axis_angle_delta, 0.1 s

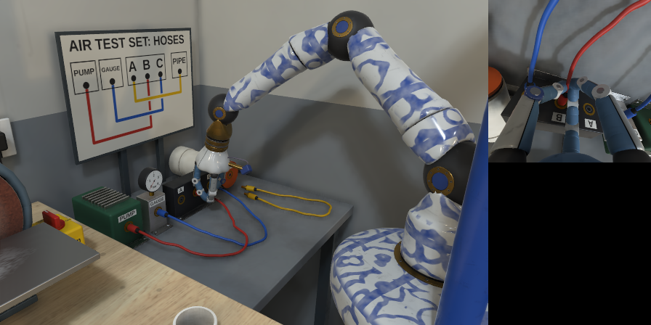R 595 214 49, 21 11 -97, -23 97 6, 2, tips 0 -10 146, 11 -1 145, 4 4 143. Base. Camera -265 607 506, 80 -48 -36, -51 -86 1

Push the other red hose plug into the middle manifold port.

position: -0.3 -0.3 0.1; rotation: -0.15 -0.35 0.93 0.2; gripper: 5.0; thumb: 0.0 3.5 -2.7; index: -4.2 -1.7 -4.1; middle: 2.9 -2.4 -3.7
